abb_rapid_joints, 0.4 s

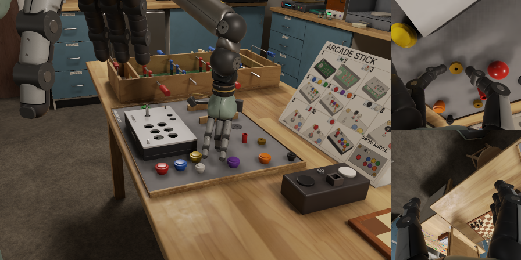R joints -39 139 48 111 -73 32 61, 493 -265 417, 0 0 -100, 0 100 0, 126, tips 0 -75 145, 23 74 147, 0 74 147, -23 74 147. L joints 66 49 -93 80 -67 -12 29, 523 349 36, 0 1 -100, 1 100 1, 33, tips 0 26 145, 23 -103 129, 0 -24 147, -23 -103 129. Torso joints 851. Base. Camera 655 -545 507, -20 88 -44, 97 23 2
T_ROB_R: MoveAbsJ [-38.9,138.9,48.5,111.1,-73.3,32.2,61.0], vmax, fine, tool0;
T_ROB_R: g_MoveTo 126.1;
T_ROB_R: Set_thumb [0.0,-75.3,145.1];
T_ROB_R: Set_index [23.0,73.6,146.7];
T_ROB_R: Set_middle [0.0,73.6,146.7];
T_ROB_R: Set_ring [-23.0,73.6,146.7];
T_ROB_L: MoveAbsJ [66.1,49.1,-92.7,80.1,-66.6,-12.0,28.7], vmax, fine, tool0;
T_ROB_L: g_MoveTo 33.1;
T_ROB_L: Set_thumb [0.0,26.4,144.6];
T_ROB_L: Set_index [23.0,-102.7,128.9];
T_ROB_L: Set_middle [0.0,-24.4,146.5];
T_ROB_L: Set_ring [-23.0,-102.7,128.9];
Set_torso [851.2];
Set_base [0.0,0.0,0.0];

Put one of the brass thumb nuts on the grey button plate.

T_ROB_L: MoveAbsJ [65.6,48.8,-92.8,79.5,-65.8,-12.2,28.3], vmax, fine, tool0;
T_ROB_L: g_MoveTo 29.4;
T_ROB_L: Set_thumb [0.0,23.4,144.6];
T_ROB_L: Set_index [23.0,-102.4,129.3];
T_ROB_L: Set_middle [0.0,-21.5,146.5];
T_ROB_L: Set_ring [-23.0,-102.3,128.4];
Set_base [0.1,-0.1,0.0];
